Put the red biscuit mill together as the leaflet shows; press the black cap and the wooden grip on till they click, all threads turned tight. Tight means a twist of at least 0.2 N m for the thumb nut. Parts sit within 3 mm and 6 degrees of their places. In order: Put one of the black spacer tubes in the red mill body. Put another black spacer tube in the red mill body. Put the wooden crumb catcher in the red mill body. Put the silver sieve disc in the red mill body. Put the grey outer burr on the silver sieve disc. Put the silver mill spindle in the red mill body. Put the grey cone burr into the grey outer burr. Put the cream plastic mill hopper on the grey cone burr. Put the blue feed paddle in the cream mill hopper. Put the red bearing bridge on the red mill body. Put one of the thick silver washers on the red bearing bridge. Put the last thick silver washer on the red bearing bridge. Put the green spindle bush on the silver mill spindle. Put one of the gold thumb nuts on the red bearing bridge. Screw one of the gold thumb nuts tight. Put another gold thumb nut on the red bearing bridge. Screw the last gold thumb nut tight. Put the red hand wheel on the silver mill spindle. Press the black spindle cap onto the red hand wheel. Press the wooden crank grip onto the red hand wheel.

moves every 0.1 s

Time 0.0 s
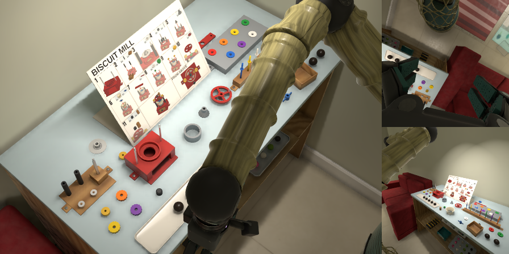C556 R517724326499600500452500412112e582659428

R501501499
hold
R501501498
Re493506503
Re492504503
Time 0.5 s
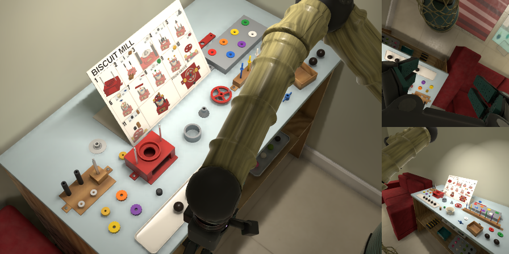C556 R517724326500600500452500412112e581659428

Re492502503
Re492502503
Re492501504
Re491500504
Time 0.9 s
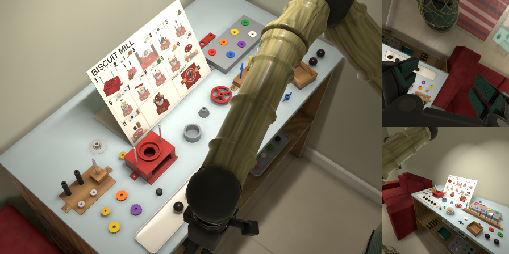C556 R517724326500600500452500412112e580655429

R500502498e490499504
Re490499504
Re490498504
Re490497505
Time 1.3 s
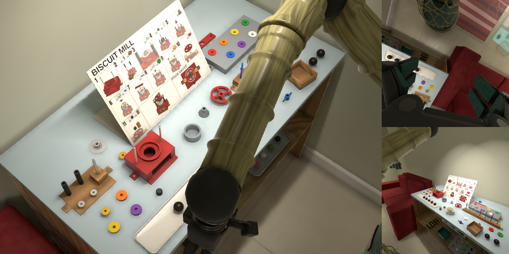C556 R517725326500600500452500412112e578651429

Re490496505
Re490496504
Re490496504
Re490496504
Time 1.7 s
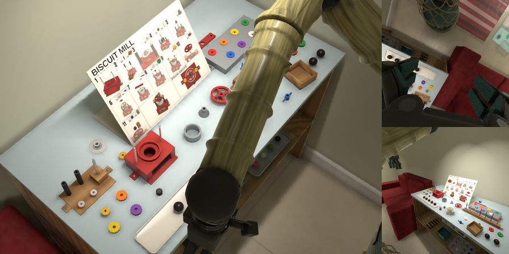C556 R517724326500600500452500412112e576645429

Re490496504
Re490496504
Re491496504
Re491497503
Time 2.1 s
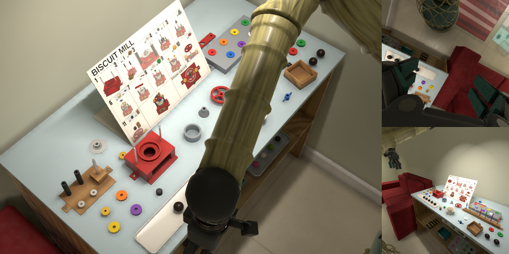C556 R517724326500600500452500412112e573639429

Re491498503
Re491498504
Re491498504
R501500499e492499503
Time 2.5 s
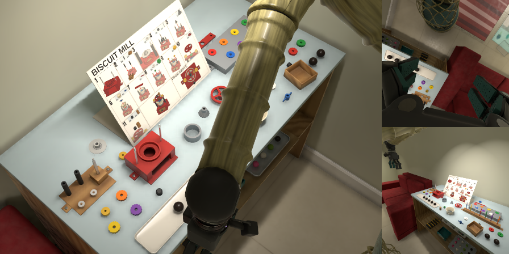C556 R517724326500600500452500412112e571634429

Re493501503
Re493502503
Re494503503
Re494504503
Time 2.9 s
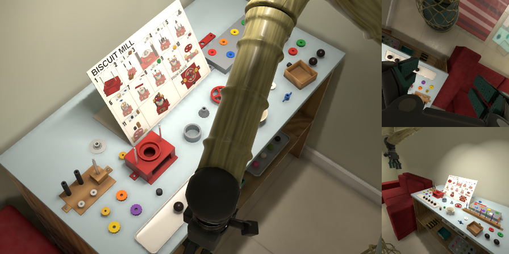C556 R517724326500600500452500412112e569630429

hold
Re496506504
hold
hold
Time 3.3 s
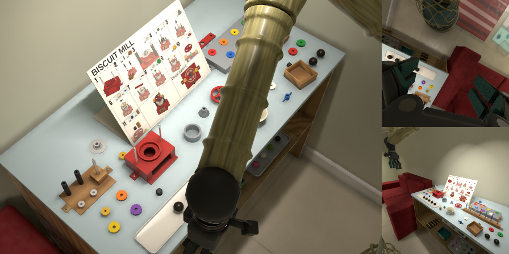C556 R517724326500600500452500412112e568629429

hold
hold
hold
B506500498
B517500495
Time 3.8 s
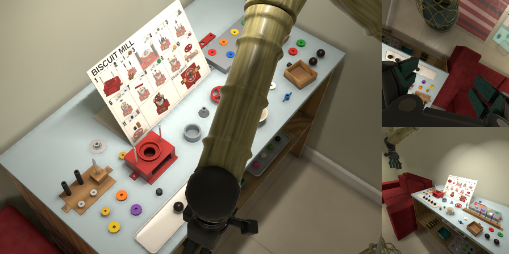C556 R517724327499600500452500412112e568629430

B529500491
B538500487
B546499484
B551499483
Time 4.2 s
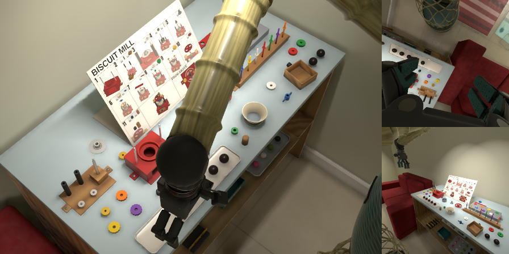C556 R502724343499600500448500415112e558630440

B553499485
B553499484
B549499485
B542500487
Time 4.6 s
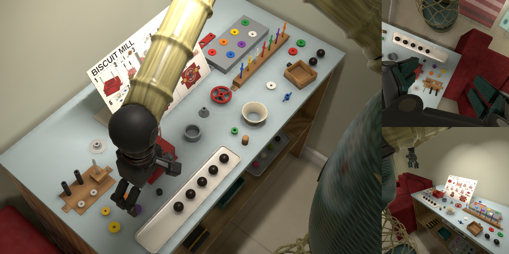C556 R482726360501600500444500417112e545630456

B532500490
B521500492
hold
hold
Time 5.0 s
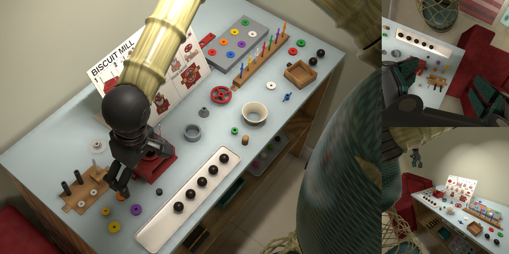C556 R479724368500600500443499418112e541629464

hold
hold
hold
hold
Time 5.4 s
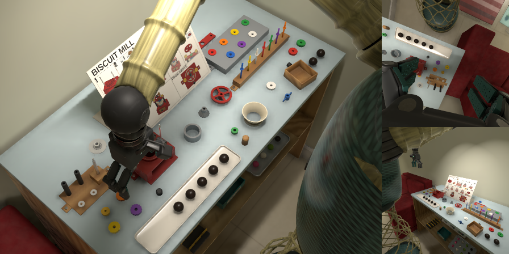C556 R479724368500600500443500418112e541629464

hold
R500500497
hold
hold
